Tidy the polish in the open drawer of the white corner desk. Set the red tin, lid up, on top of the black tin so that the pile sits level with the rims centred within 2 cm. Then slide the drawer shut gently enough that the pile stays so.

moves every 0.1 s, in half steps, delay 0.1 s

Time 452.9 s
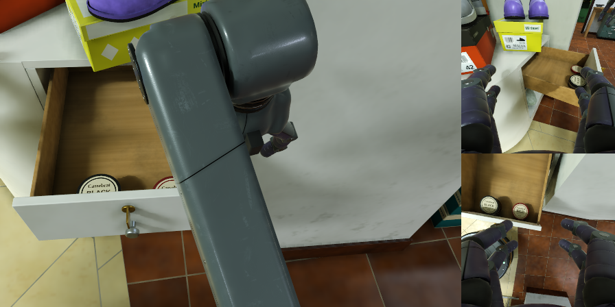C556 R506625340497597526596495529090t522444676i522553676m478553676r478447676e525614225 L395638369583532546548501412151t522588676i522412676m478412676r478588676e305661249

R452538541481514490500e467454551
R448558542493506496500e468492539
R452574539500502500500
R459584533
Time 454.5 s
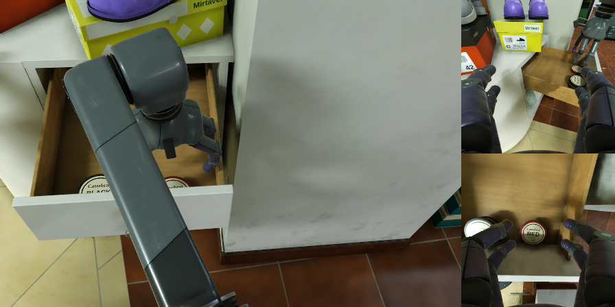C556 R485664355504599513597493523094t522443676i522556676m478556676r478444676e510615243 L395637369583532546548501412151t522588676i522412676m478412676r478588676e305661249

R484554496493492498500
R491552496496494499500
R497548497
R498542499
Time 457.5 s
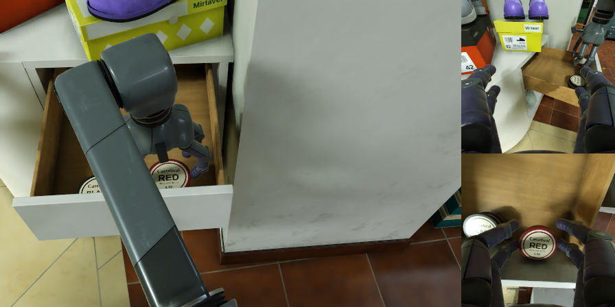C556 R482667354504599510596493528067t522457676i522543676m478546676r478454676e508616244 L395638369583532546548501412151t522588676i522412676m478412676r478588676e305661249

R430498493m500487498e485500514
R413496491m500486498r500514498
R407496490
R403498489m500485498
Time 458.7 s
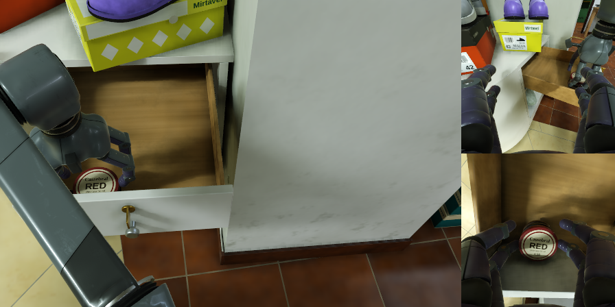C556 R450671351504599510596493528084t522448676i522552676m478547676r478453676e499621250 L395637369583532546548501412151t522588676i522412676m478412676r478588676e305661249

Rm500503500r500496500
Rm500505500r500495500
Rm500507500r500494500
Rm500506500r500494500
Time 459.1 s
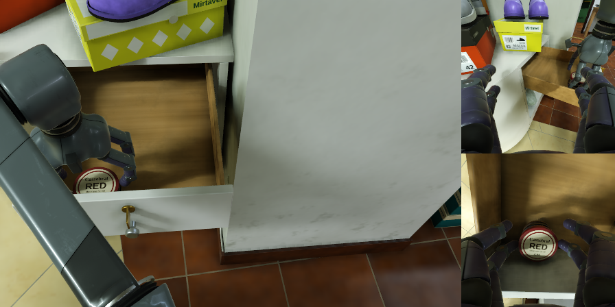C556 R451671351504599510596493528093t522444676i522556676m478550676r478449676e499621250 L395638369583532546548501412151t522588676i522412676m478412676r478588676e305661249

Rm500504500
hold
hold
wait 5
R500482500
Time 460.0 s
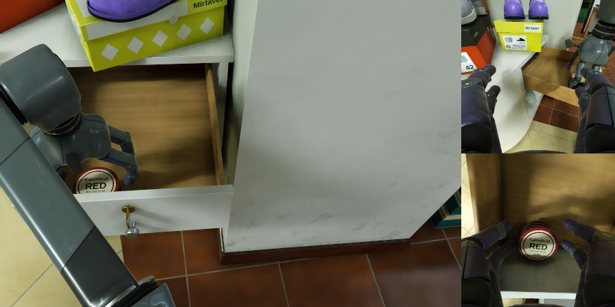C556 R451671351504599510596493528093t522444676i522556676m478556676r478444676e499621250 L395638369583532546548501412151t522588676i522412676m478412676r478588676e305661249

R500456500e503478505
R500430498e504466509
R500416498e501462512
R504410491e506464507
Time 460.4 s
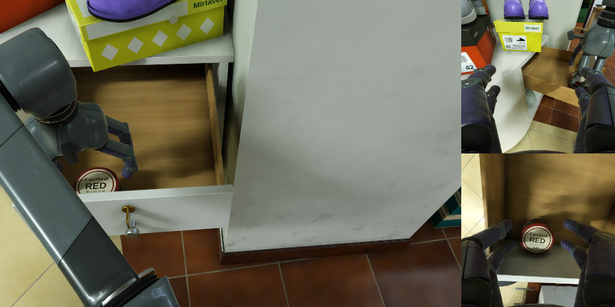C556 R451662351504599510596493528093t522443676i522556676m478556676r478444676e499617251 L395638369583532546548501412151t522588676i522412676m478412676r478588676e305661249

R511414479502500500500e527452493
R522434464511502503500e556466468
R529460452523506509500e577500438
R535484440530506511500
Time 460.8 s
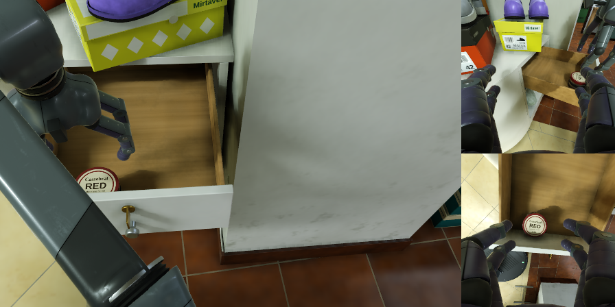C556 R453644347504599514596492527093t522443676i522556676m478556676r478444676e506608248 L394638369583532546548501412151t522588676i522412676m478412676r478588676e305661249

R540496428533506510500
R543502423533506510500
R541504424531506511500
R539512431531506509500e545556372
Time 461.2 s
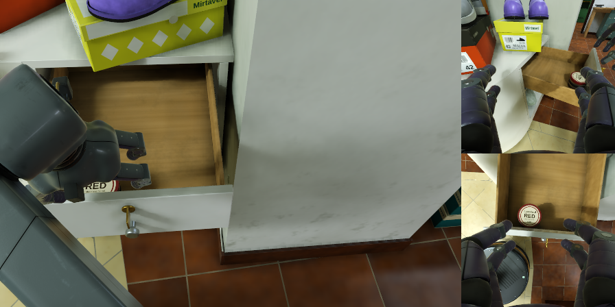C556 R461642333498592539598494521093t522443676i522556676m478556676r478444676e524617225 L395638369583532546548501412151t522588676i522412676m478412676r478588676e305661249

R533522440533506508500
R526544448531506509500
R524566455529506509500
R519588469527504508500
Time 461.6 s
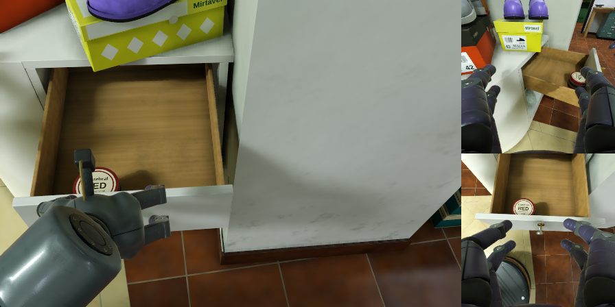C556 R468646319494579560599496515093t522443676i522556676m478556676r478444676e532628196 L395637369583532546548501412151t522588676i522412676m478412676r478588676e305661249

R508602484524504506500
R502606500522504507500e476542428
R499602513520502505500e472542453
R498584523515502502500e473540482
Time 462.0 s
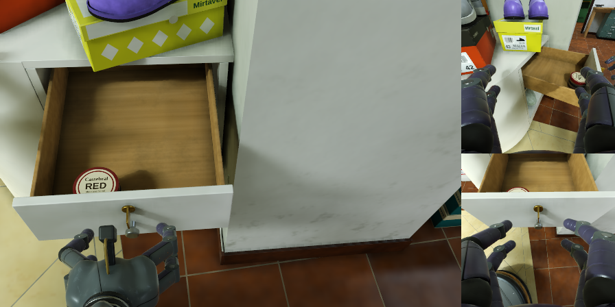C556 R471666316492567574599499511093t522443676i522556676m478556676r478444676e529638174 L395637369583532546548501412151t522588676i522412676m478412676r478588676e305661249

R495560530
R496534526
R499514513500500500500
hold
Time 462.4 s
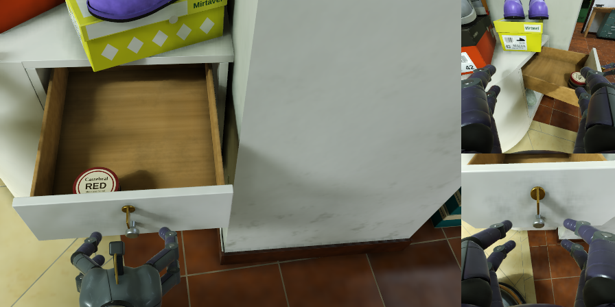C556 R470679321492562578599500510093t522443676i522556676m478556676r478444676e524644174 L395638369583532546548501412151t522588676i522412676m478412676r478588676e305661249

hold
R500500502
R499500515
R499500529
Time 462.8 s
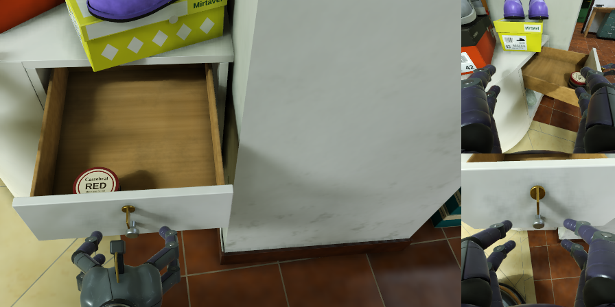C556 R470680322492562578599500510093t522443676i522556676m478556676r478444676e524645174 L395638369583532546548501412151t522588676i522412676m478412676r478588676e305661249

R496500536
R496498540
R495500553
R494500567e489508564
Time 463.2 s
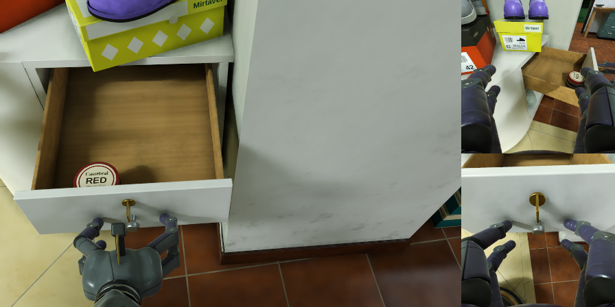C556 R469680329492562578599500510094t522443676i522556676m478556676r478444676e523647181 L395637369583532546548501412151t522588676i522412676m478412676r478588676e305661249

R492500578e487504573
R490500583e480504577
R490498585e476504578
R490498585e476500576
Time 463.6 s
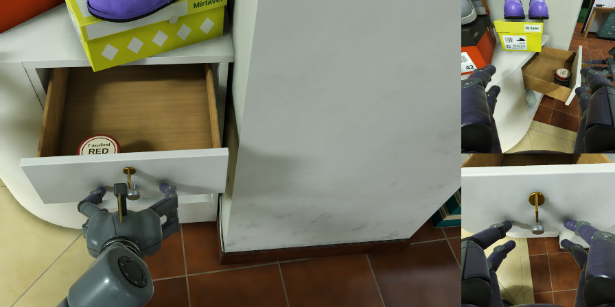C556 R467680346492562578599500510094t522443676i522556676m478556676r478444676e519648197 L395637369583532546548501412151t522588676i522412676m478412676r478588676e305661249

R490498585e473496575
R490500585e469494574
R492500584e466490572
R492498584e464488571
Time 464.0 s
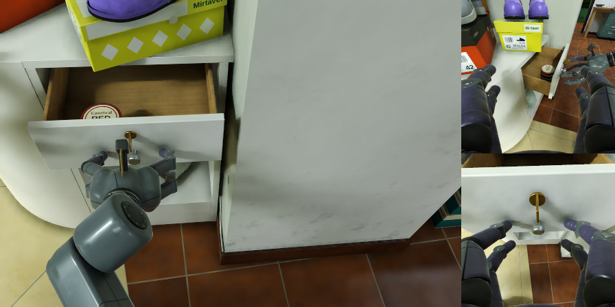C556 R465680365492562578599500510094t522443676i522557676m478556676r478444676e513648214 L395638369583532546548501412151t522588676i522412676m478412676r478588676e305661249

R492498586e460484572
R492500584e457482568
R492498576e460480561
R493498564e463480552
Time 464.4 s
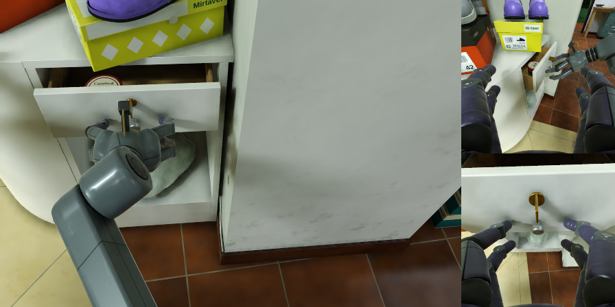C556 R463680386492562578599500510094t522443676i522557676m478556676r478444676e502643234 L395638369583532546548501412151t522588676i522412676m478412676r478588676e305661249

R495500547
R497500530
R500500516
R500500508
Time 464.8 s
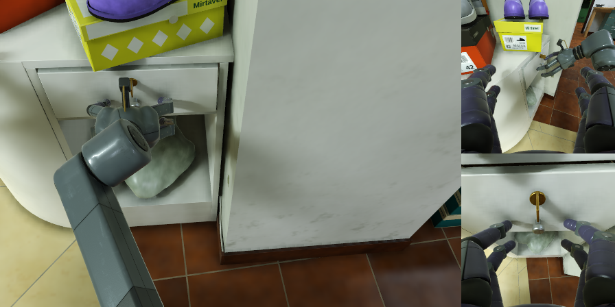C556 R462680395492562578599500510094t522443676i522557676m478556676r478443676e497640240 L395638369583532546548501412151t522588676i522412676m478412676r478588676e305661249

R501500504
R500500502
R500500502
R500500502
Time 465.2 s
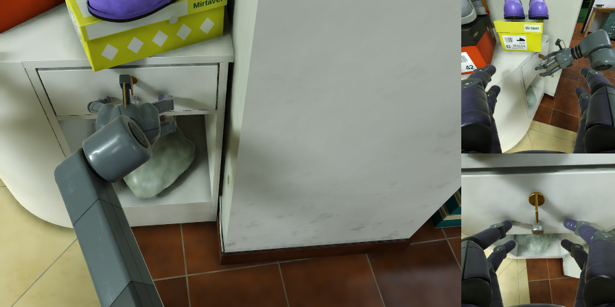C556 R462680396492562578599500510094t522443676i522557676m478556676r478444676e496640241 L395638369583532546548501412151t522588676i522412676m478412676r478588676e305661249

R499498502
R499498502
R501500504
hold
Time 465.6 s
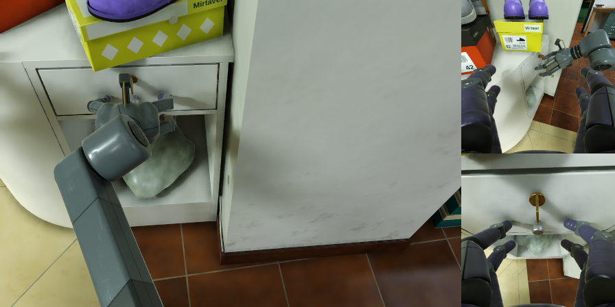C556 R462679397492562578599500510094t522443676i522556676m478556676r478444676e496640241 L395638369583532546548501412151t522588676i522412676m478412676r478588676e305661249

R499500504
hold
Ri500501501
hold
Ri500502501
hold
R500500502
R502498485
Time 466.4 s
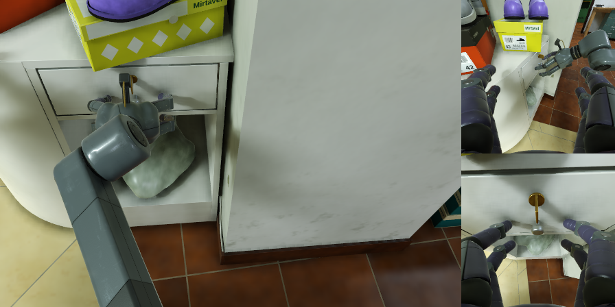C556 R462679397493561579600500510093t522444676i522556676m478556676r478444676e496640241 L395637368583532546548501412151t522588676i522412676m478412676r478588676e305661249

R505494462
R507492436
R508490422i500499499e551516440
R509488420
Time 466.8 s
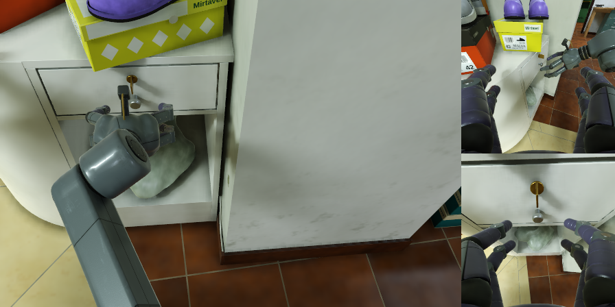C556 R463678387492561579599500510095t522443676i522557677m478556676r478443676e501643235 L395638369583532546548501412151t522588676i522412676m478412676r478588676e305661249

R508490422
R506492439
R504496458
R503498479
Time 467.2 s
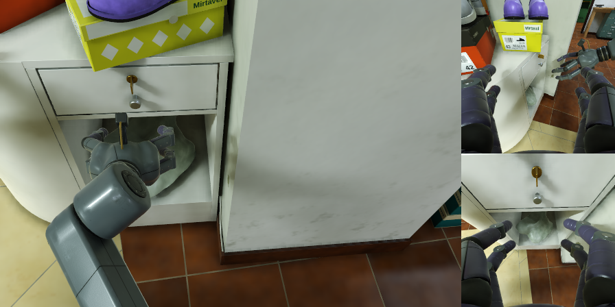C556 R465676372492561579599500510094t522443676i522556676m478556676r478444676e510646221 L395637368583532546548501412151t522588676i522412676m478412676r478588676e305661249

hold
hold
hold
hold
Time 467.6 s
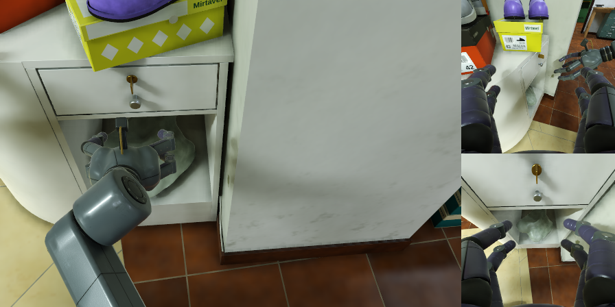C556 R465676370492562578599500510094t522443676i522556676m478556676r478444676e511646219 L395638369583532546548501412151t522588676i522412676m478412676r478588676e305661249

hold
hold
hold
hold
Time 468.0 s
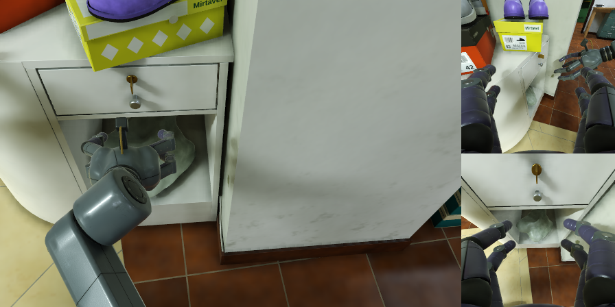C556 R465676370492562578599500510094t522443676i522556676m478556676r478444676e511646219 L395638369583532546548501412151t522588676i522412676m478412676r478588676e305661249

hold
hold
hold
hold
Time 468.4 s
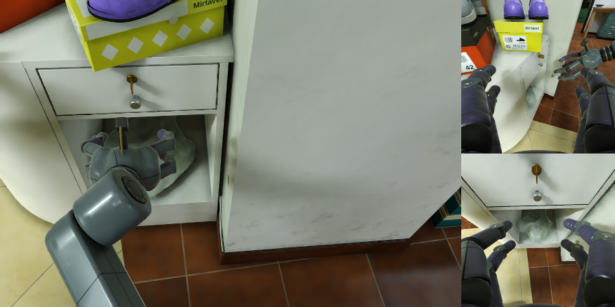C556 R465676370492562578599500510094t522443676i522556676m478556676r478444676e511646219 L395638369583532546548501412151t522588676i522412676m478412676r478588676e305661249

done
